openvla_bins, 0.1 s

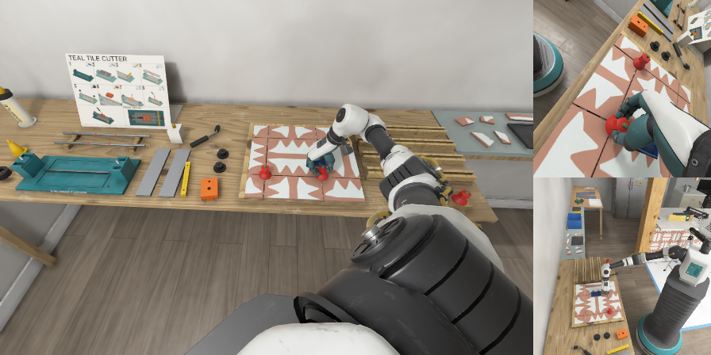R 198 -25 872, 28 65 71, -95 8 30, 22, tips 15 27 124, 23 63 124, 6 65 125, -10 42 56, -22 42 51. Base. Head -40 50. Camera 706, 0 -64 -77

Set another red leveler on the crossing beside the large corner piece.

128 127 128 128 150 154 19 128 128 128 128 128 128 128 128 128 128 128 128 128 128 128 128 128 128 128 128
